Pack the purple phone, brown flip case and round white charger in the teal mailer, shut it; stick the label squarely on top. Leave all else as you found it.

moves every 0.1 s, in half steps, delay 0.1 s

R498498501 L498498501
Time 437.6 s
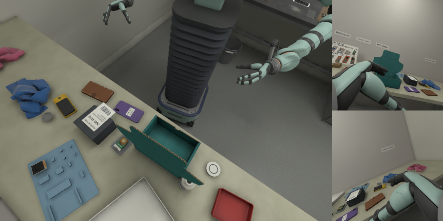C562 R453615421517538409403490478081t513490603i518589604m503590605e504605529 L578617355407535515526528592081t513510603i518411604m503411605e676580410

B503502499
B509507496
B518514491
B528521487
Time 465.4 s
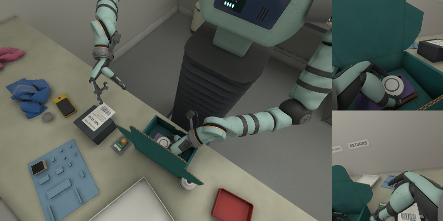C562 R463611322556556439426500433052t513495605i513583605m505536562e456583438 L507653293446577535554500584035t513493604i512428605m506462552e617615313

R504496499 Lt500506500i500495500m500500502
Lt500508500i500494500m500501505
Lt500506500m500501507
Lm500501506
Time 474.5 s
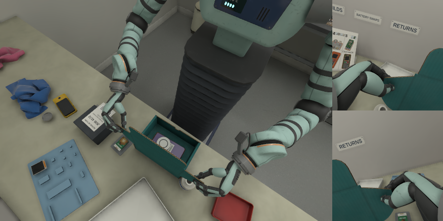C562 R473620296543550425413501451000t511535603i518542604m501546604e479612413 L529620260414550508509499600000t512464603i518456605m503454606e630616318

R518498517500530500500m503487493 L507496524500470500500t507466477
R520498515498526501500t508534478e573532497 L506498527500476500500m501517490e473520560
R525498512498516501500 L502498528500484500500e489510534
R529498507500508500500 L496498527500492500500e495506521
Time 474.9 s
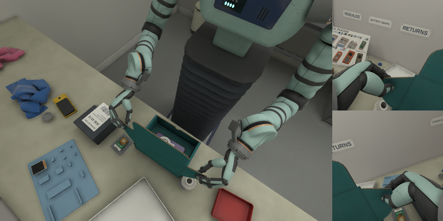C562 R476620299528550418405500468000t511536602i517543605m508547605e494619414 L531620264414551492491500600000t511464603i518456605m503453606e625621330

R530496501t508532479i498475484m496486491 L490496528e497504514
R534496496 L485496527e497502507
R534496494 L482496527i498526484m502513492e495500503
R532498493 L482496527i498525485m502512494e496500501
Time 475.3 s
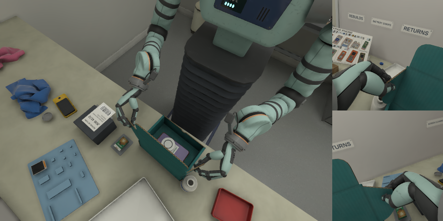C562 R480620300526551418405501470000t511537602i517544605m505547604e498621414 L530620268415551490488500599000t515465604i517454605m502456604e625622333

R525498490t507532478m500487493 L481498522e496500498
Le498500494
Rt505535476m501491496
hold
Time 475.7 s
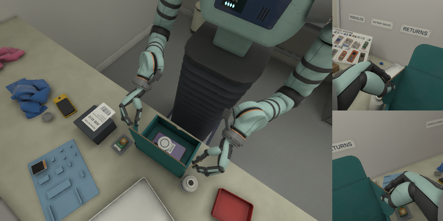C562 R482620300526550418404500470000t514535603i517545605m502544603e500621413 L529620270415551489488501599000t515465604i517454605m502456604e624622333

R513498494t503528484i499479489m502493497 L490498509t502472484i499521489m502509495
R522494497502496496500t500510496i500492497m499497498 L488494515507508503500t500490496i500507497m501503498
R531490499506496494500t499499500i500501500m498499499 L487492521511510502500t500501500i500499500m499500500
R532492498506496494500t499499500m499500499e503500491 L487490523508510502500t500501500m499500500
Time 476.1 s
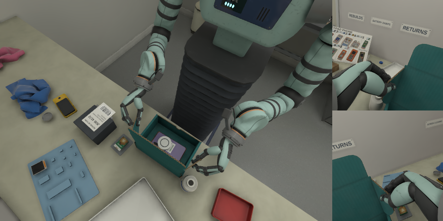C562 R484619300526552419404503471001t515533604i517548606m502545603e502622412 L528619271415552492489497599001t517466604i517452605m503454605e624622333

R531494496t499499499i500500499m499501499e494498494 L486492526t499501500i500500499m499499500
R527496497t499500499i500498499m499501499e490498500 L487496523t499500499i500501499m500500499e499500498
R523498499t499497499i500500498m499505500e493498500 L488496522t498503499i500500499m500496499e503498493
R522498497t498490500i501504498m500512502e499500498 L487496521t497510499i501495498m501489499e503498491
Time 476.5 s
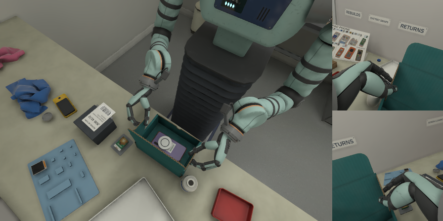C562 R489619300527553419404504471011t514529604i517557607m501548603e502622412 L526619275414551495491496600011t516472604i516444606m501451605e624622333

R523498494t498487500i501505497m501512502e504500495 L486498519t496513499i501494498m501487500e500498490
R523496494t498488500i501504498e501500494 L488496518t496513499i502495498e499498488
R519496497500496500500t499496501i501500499m502503501e491498497 L491496516500504500500t498504500i502499499m501497501e503496486
R502496503500490500500t500495500i501503499m502506500e468492507 L502496503500508500500t500505501i502496500m501495501e516492474
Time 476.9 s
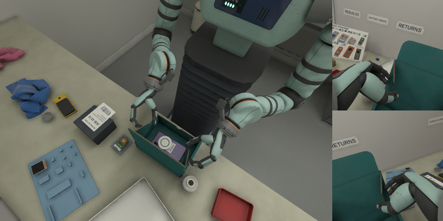C562 R493619299528553420405504470033t512516604i517565604m502559605e502622411 L524619278414551496492495600035t512484604i518435604m503439605e624621331

R484496508497486499500t500492500i501507499m502511500e449486518 L514496488501514502500t500507501i501492500m501491500
R473496511497484499500i501508500m501510500e441482523 L521496481501518502500i501491500
R472498512500482500500i501506500 L523498480500518500500i500493500
R470500516500480500500i501503501 L528500477500520500500m500498500
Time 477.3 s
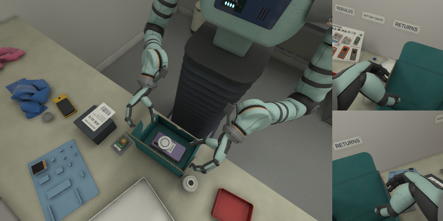C562 R488619301537552423409504459049t512509604i518573604m504570605e490618415 L528619275414551506504495600049t512490605i519426604m504431605e633617322

R464498522499478498500i500500501 L534498475501522502500i499500500
R462496526499476498500i499497501 L536496475501522502500i499504501
R461496521500476500500 L534496472500524500500
R451498499502474503500 L517496454496528498500
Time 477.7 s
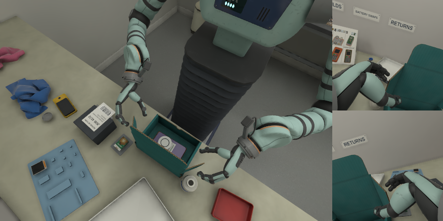C562 R480619306551551431418505444050t512508604i518571605m503570605e473608423 L535619269416551521521495598049t512491605i518428605m503430605e646607308

R439496478503468508500 L502496436494530494500i500502500
R433496468502466511500 L497496427493532493500
R434494470502470511500 L498496429491530494500
R456492484 L504494452493516497500
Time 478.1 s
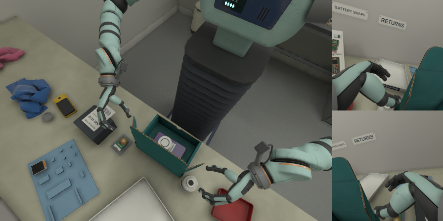C562 R467619300562556445433501425049t512508604i518570605m504570605e452585415 L535619255425555537544499590049t512491605i518430605m503430605e646583286

R483492500 L506492484
L505494504
hold
R504498502
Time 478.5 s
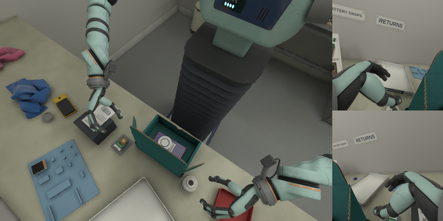C562 R465618300562557446434500425049t512508604i518570605m504570605e450581414 L536618253426556537545500589049t512491605i518430605m503430605e646579284

hold
L498498501
R502500499
hold
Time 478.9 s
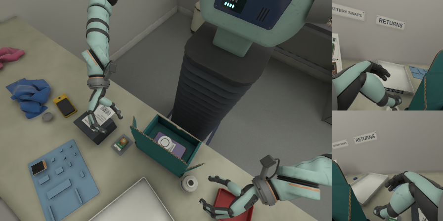C562 R465619299562557446434501425049t512508604i518570605m503570605e450581413 L535619252426556537545499589049t512491604i518430605m503430605e646579284

hold
hold
hold
hold
R515496494501484502500t500501500i500499500 L489498512501514497500
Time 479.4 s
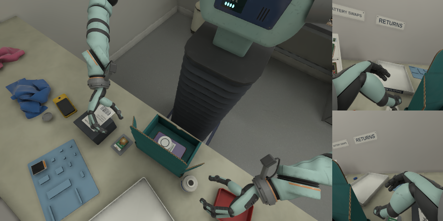C562 R465619299562557446434501425049t512508604i518570605m503570605e450582413 L535618253426556537545499589049t512491605i518430605m503430605e646579284

R525496490503470501500 L480498516501528497500e470464470
R520496487503468501500e490476461 L477496516501532497500e466506489
R526494485503466501500i500499500m500499500 L473494521501536497500t500499500i500501500m500501500
R534492486500462500500 L474494525500538500500
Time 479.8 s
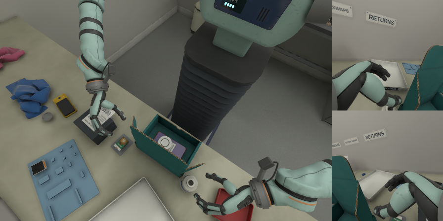C562 R470619297572558461451502413048t512509604i518570605m503570605e448577405 L531619256436557552562498579049t512491604i518430605m503430605e639578280

R532494486499462498500 L472494526501538502500
R530496484499462498500 L472496523501538502500
R532496483499462498500t500501500i500499500m500499500 L471496522500538500500t500499500i500501500m500501500
R533496488500472500500t500502500 L476496526500528500500
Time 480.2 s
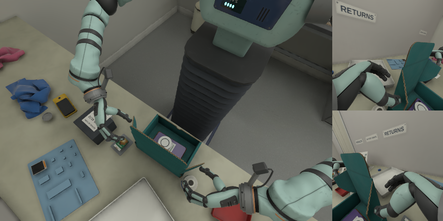C562 R477618294580557483478502402048t512509604i518569605m504569605e453583395 L525618262454557568582498557047t512491604i518431605m503431605e626584280

R534496496500486500500t501509500i500495500m500498500 L485496532500514500500t501492500i500505500m500502500
R533496502500498500500t501515498i500491499m500495499 L490496531500502500500t501485498i500509499m500505499
R529496500500506500500t502522496i500486498m500493499 L488496525500494500500t502478496i500513498m500507499
R521498495501518502500t502519496i500488498m500492499 L488498518499482498500t502480496i500512498m500508499
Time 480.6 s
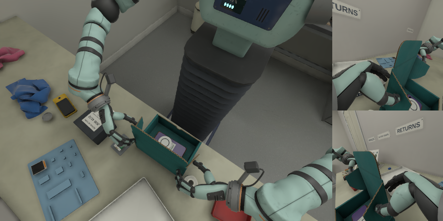C562 R484618293582557490487502401034t512518604i518562605m504566605e454584393 L522618268460557572587498550034t512482604i518437605m504435605e625584280

R516498492501530502500t502515496i500490498m500493499 L487498513499470498500t502484496i500510498m500506499
R514498493500536500500t501506499i500497500m500497500 L489498512500464500500t502493498i500504499m500502499
R514498495498536501500i500497500m500496500 L489498512498464501500t501493499i500505500m500505500
R515496497498532501500t501505500e484464498 L489498512498468501500t501493498i500506499
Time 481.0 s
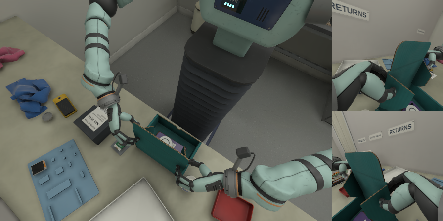C562 R486618291577558473465502406016t512528602i518554603m504559604e450578396 L519618269446558561573497568016t513472602i517445603m504441603e630579279

R517496496500526500500t501505500i500496500m500497500e502506503 L489496512500474500500i500506499m500504500
R514496493500524500500t502506499i500495499m500497500e521548513 L491496511500478500500t502492498i500508498m500505499
R510498493500524500500t503507499i500494499m500496500e532568515 L490496509501478502500t502496500i500505500m500503500
R507496496498524501500t503508498i500493498m500496499 L491496508500476500500t503492498i500508498m500504499e499564537
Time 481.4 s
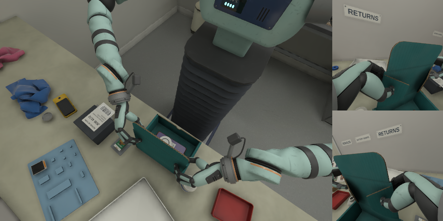C562 R488618289570558459448502415009t511531602i517551603m504555604e453584399 L517618270435558549559497581006t512467601i517449603m504447603e631583281

R506496494498526501500t503508497i500493498m500496499 L490498507498472501500t502492497e492566542
R506496494498524501500t502507498m500496500 L491496504498476501500t502493498i500507498m500504499e490554536
Rt502502500i500497500m500499500 L495496503t501500501i500503500m500501501e492530520
R503498498499504498500t502499501i500499500 Lt502504502i500501500m500500501e494510506
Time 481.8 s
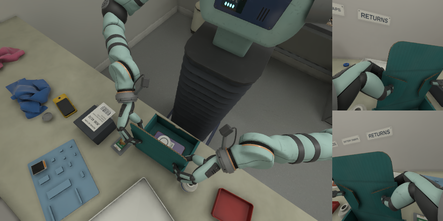C562 R489618288562559447434501425003t511534601i518549603m504551604e459594401 L515618270428558538545498589002t511465601i518451603m504449603e630593287

R503498498t502496502i500500501m500501500 Lt502505502i500499500
Rt502495502i500501501
Rm500500501 Lt501502501i500499501m500500501
Rm500500501 Lt501501501m500500501
